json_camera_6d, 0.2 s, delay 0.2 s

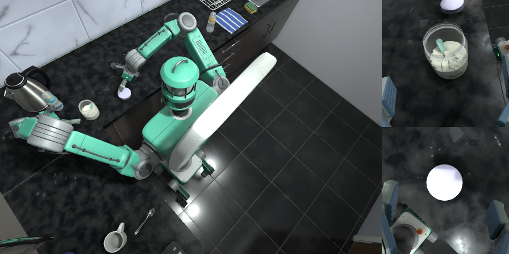R -372 -250 1151, -51 31 80, 21 -86 47, 101. L -607 -73 1045, 46 -35 82, 77 61 -18, 116. Base. Camera 1113, 10 -40 -91
{"right": {"position": [-0.372, -0.250, 1.151], "rotation": [-0.836, -0.407, -0.368, 0.212, -0.858, 0.468], "gripper": 0.101}, "left": {"position": [-0.607, -0.073, 1.045], "rotation": [0.433, -0.715, -0.549, 0.774, 0.607, -0.181], "gripper": 0.116}, "base": [0.000, 0.000, 0.000]}

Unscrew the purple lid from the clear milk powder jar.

{"right": {"position": [-0.372, -0.250, 1.151], "rotation": [-0.836, -0.407, -0.368, 0.212, -0.858, 0.469], "gripper": 0.101}, "left": {"position": [-0.606, -0.074, 1.045], "rotation": [0.433, -0.715, -0.548, 0.773, 0.607, -0.181], "gripper": 0.116}, "base": [0.000, 0.000, 0.000]}
